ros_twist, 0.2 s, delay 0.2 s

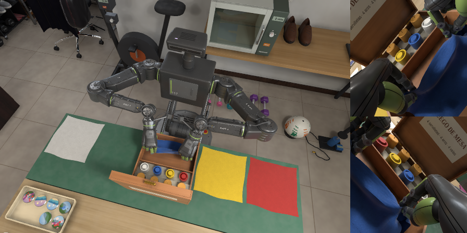R 447 -60 827, 21 1 -98, 89 40 20, 0, tips 16 42 123, 25 50 126, 7 49 123, -10 43 56, -22 42 51. L 422 102 826, 4 -1 -100, -96 29 -4, 0, tips 16 -35 123, 21 -48 125, 3 -45 125, -13 -47 122, -28 -49 110. Base. Camera 844 170 1864, -52 -15 -84, -29 96 1

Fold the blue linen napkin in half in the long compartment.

right_twist: {linear: {x: 0.037, y: 0.001, z: -0.036}, angular: {x: 0.00, y: -0.04, z: 0.00}}
right_gripper: {position: 0.000}
right_thumb: {thumb_x: 0.000, thumb_y: 0.000, thumb_z: 0.000}
right_index: {index_x: 0.000, index_y: 0.000, index_z: 0.000}
right_middle: {middle_x: 0.000, middle_y: 0.000, middle_z: 0.000}
right_ring: {ring_x: 0.000, ring_y: 0.000, ring_z: 0.000}
right_little: {little_x: 0.000, little_y: 0.000, little_z: 0.000}
left_twist: {linear: {x: 0.034, y: 0.001, z: -0.030}, angular: {x: 0.00, y: 0.00, z: 0.00}}
left_gripper: {position: 0.000}
left_thumb: {thumb_x: 0.000, thumb_y: 0.000, thumb_z: 0.000}
left_index: {index_x: 0.000, index_y: 0.000, index_z: 0.000}
left_middle: {middle_x: 0.000, middle_y: 0.000, middle_z: 0.000}
left_ring: {ring_x: 0.000, ring_y: 0.000, ring_z: 0.000}
left_little: {little_x: 0.000, little_y: 0.000, little_z: 0.000}
cmd_vel: {linear: {x: 0.000, y: 0.000}, angular: {z: 0.00}}
